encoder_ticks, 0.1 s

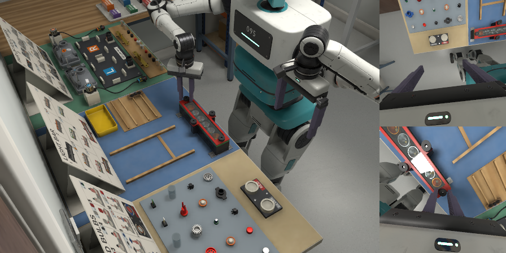R joints 71 43 -79 129 -102 97 39, 328 -143 905, 0 0 -100, 71 -71 0, 31. L joints 169 82 -126 131 -53 115 -126, 240 339 1142, 0 0 -100, 0 -100 0, 128. Torso joints 382. Base. Camera 876 857 1908, -34 -61 -72, -86 51 -2
2850,2535,1153,3519,882,3155,2493,31,3975,2983,618,3540,1450,3359,618,128,382,0,0,2048

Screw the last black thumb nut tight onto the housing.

2866,2538,1137,3520,887,3143,2177,31,3975,2983,618,3540,1450,3359,618,128,382,0,0,2048
